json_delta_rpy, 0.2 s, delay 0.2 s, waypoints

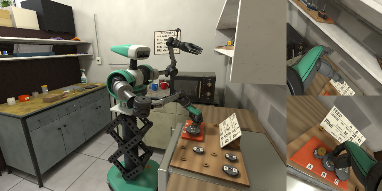R 518 -64 922, 0 0 -100, 100 5 0, 0, tips 27 49 117, 23 56 124, 6 63 125, -11 43 56, -22 42 51. L 472 212 1398, 73 -55 -41, -59 -81 4, 96, tips 15 12 123, 21 -106 124, 4 -106 125, -13 -107 122, -28 -104 102. Base. Camera 593 -1080 1409, -39 88 -28, 92 40 -3

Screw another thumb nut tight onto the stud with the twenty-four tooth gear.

{"right": {"position": {"x": -2.0, "y": 4.6, "z": 15.0}, "rotation": {"roll": -0.2, "pitch": 0.3, "yaw": 0.7}, "grip": 0.12, "thumb": {"thumb_x": -10.8, "thumb_y": -16.8, "thumb_z": 6.1}, "index": {"index_x": 0.0, "index_y": 3.5, "index_z": 0.4}, "middle": {"middle_x": 0.1, "middle_y": -1.5, "middle_z": -0.9}, "ring": {"ring_x": -0.1, "ring_y": -0.4, "ring_z": 0.8}, "little": {"little_x": 0.4, "little_y": 0.0, "little_z": 0.0}}, "left": {"position": {"x": -2.1, "y": -2.0, "z": 1.2}, "rotation": {"roll": 0.4, "pitch": -0.2, "yaw": 0.0}}, "base": {"forward": -0.1, "left": 0.1, "turn_left": 0.0}}
